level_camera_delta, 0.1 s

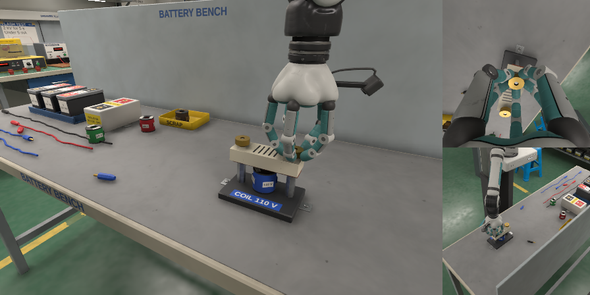R 131 193 401, 0 100 0, -93 0 -37, 24, tips 0 -20 146, 19 -6 146, 12 16 146, -12 16 146, -20 -6 146. Base. Camera 1128, 0 42 91, 100 1 0

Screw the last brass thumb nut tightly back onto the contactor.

R499498499500495500501t500499500i500500500m501500500r500501500l499500500 B500500500
